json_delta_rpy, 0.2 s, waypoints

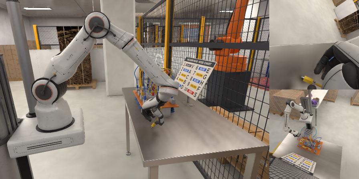R 582 -12 910, 28 13 -95, -43 90 0, 17, tips 24 40 155, 24 94 156, 9 62 105, -14 57 94, -31 56 85. Base. Camera 199 -790 1368, 31 91 -28, 95 -32 -1

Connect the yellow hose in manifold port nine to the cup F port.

{"arm": {"position": {"x": 3.5, "y": 3.7, "z": -15.5}, "rotation": {"roll": -0.3, "pitch": 0.6, "yaw": 0.2}, "thumb": {"thumb_x": -0.4, "thumb_y": -0.4, "thumb_z": 0.0}, "index": {"index_x": -0.1, "index_y": -0.3, "index_z": -0.1}, "middle": {"middle_x": -0.4, "middle_y": 0.3, "middle_z": 0.0}, "ring": {"ring_x": 0.0, "ring_y": 0.1, "ring_z": -0.2}, "little": {"little_x": 0.6, "little_y": 0.1, "little_z": -0.3}}, "base": {"forward": 0.0, "left": -0.1, "turn_left": 0.0}}
